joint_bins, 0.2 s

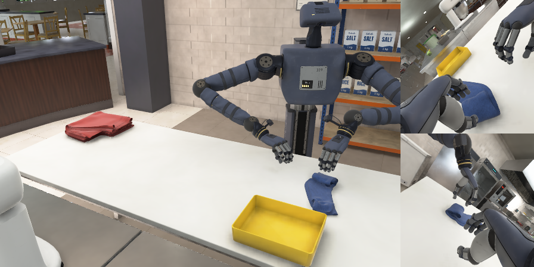R joints 40 73 -82 128 -18 -13 76, 410 -146 57, 31 35 -88, 59 65 47, 38, tips 15 20 124, 21 73 126, 4 73 125, -13 74 122, -28 76 109. L joints 59 38 -80 115 37 -53 41, 492 13 77, 11 -11 -99, -72 68 -15, 47, tips 15 -16 124, 21 -78 125, 4 -78 125, -12 -78 122, -28 -81 110. Torso joints 692. Base. Camera 1762 -345 783, -91 -12 -41, -11 99 -4

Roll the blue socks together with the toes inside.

128 128 128 128 128 128 128 102 128 128 128 128 128 128 128 128 128 128 128 128 128 128 128 118 137 128 131 117 148 124 126 128 128 128 128 128 128 128 128 128 128 128 128 128 128 128 128 128 128 128
